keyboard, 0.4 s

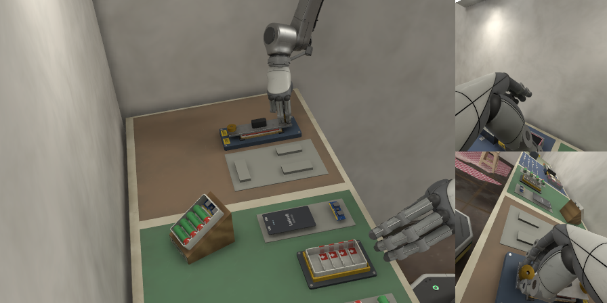R 80 894 1402, 1 100 0, -17 0 -99, 19, tips 15 28 134, 26 63 135, 7 62 136, -11 45 62. L 185 604 619, -80 59 13, 43 40 81, 104, tips 9 10 133, 25 -112 135, 7 -113 135, -11 -113 131. Base. Camera 944, -6 58 81, 99 10 0

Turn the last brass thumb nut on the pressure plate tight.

R> a1 w1 e49 x15 ring 0 2 -1
